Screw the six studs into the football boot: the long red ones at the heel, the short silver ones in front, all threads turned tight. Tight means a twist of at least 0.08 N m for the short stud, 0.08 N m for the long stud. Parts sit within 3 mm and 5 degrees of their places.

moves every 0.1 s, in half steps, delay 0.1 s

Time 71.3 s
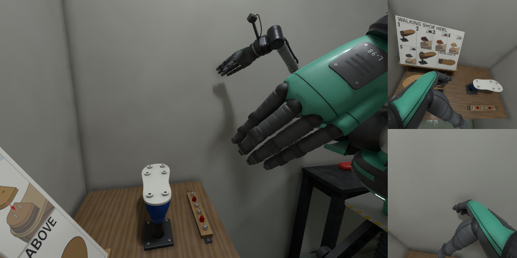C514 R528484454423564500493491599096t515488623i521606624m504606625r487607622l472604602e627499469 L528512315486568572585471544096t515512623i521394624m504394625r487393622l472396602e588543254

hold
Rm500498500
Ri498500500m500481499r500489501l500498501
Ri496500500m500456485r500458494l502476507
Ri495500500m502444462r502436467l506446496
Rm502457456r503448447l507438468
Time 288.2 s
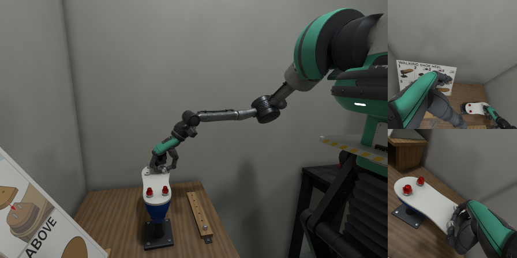C514 R472580409500600501401500483004t518532606i519560608m507544564r490541557l478541552e575526444 L490460306486568572585471543096t515512623i521394624m504394625r487393622l472396602e557491253

R502500499502610499500m500501499r500502499
R500502500502610499500
R500502500502610499500
R502500499502608499500
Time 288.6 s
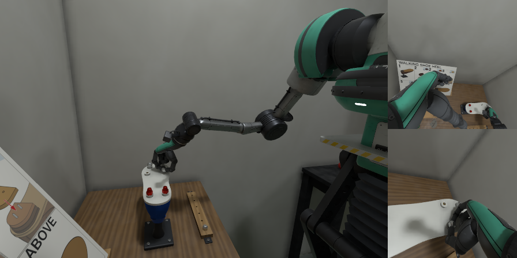C514 R473580409499600500419500559005t518532607i519560608m507545563r490543556l478542551e573538425 L490460306486568572585471543096t515512623i521394624m504394625r487393622l472396602e557491253

R499500498502608499500
R499500498501598497500
R499500498501578497500
R499500498501552497500t501504498i500496498
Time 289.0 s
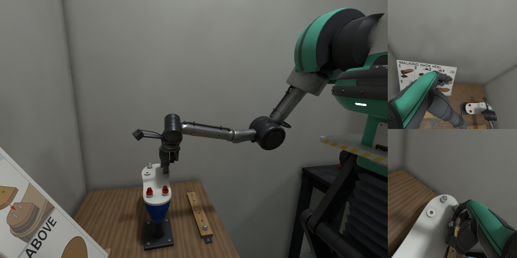C514 R473579409498600500484500599005t518532607i519560608m507545562r490543556l478542551e561539405 L490460306486568572585471543096t515512623i521394624m504394625r487393622l472396602e557491253

Rt501500500i500499500
R500500500502488499500t500499500i500501500
R498500501502452499500t500498500i500502500e532514540
R499502503499422498500t500497501
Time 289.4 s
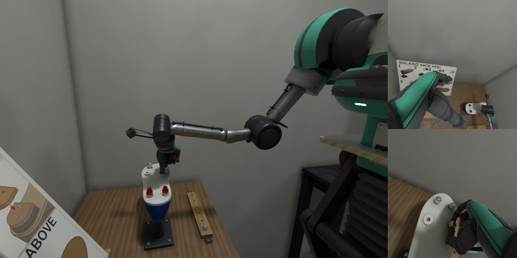C514 R473579409499600501502499600006t518532607i519560609m507545562r490543556l478542551e557537400 L490460306486568572585471543096t515512623i521394624m504394625r487393622l472396602e557491253

R501502502499398498500t500496501i500503499
R501500502499386498500t499495500i499505499m500499504r500498504l500499503
R501500502498384501500t499495500m500498507e562482608
R500500500498382501500t500499499m500499508r500498507l501498506
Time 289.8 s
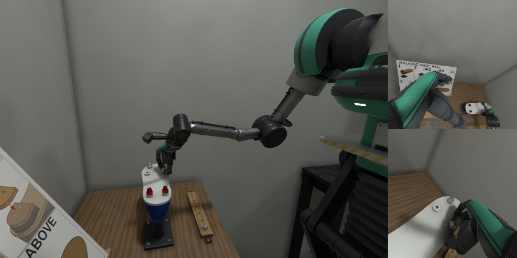C514 R473580409500600502437499578012t518527608i519564608m507545563r490543556l478542551e570540417 L490460306486568572585471543096t515512623i521394624m504394625r487393622l472396602e557491253

R499498498497382499500t500502499i499501500m500499507l500499503
R500498500497386499500m500500505
R498498501498390501500r500500502l500500502
R498498501496394502500r500500502
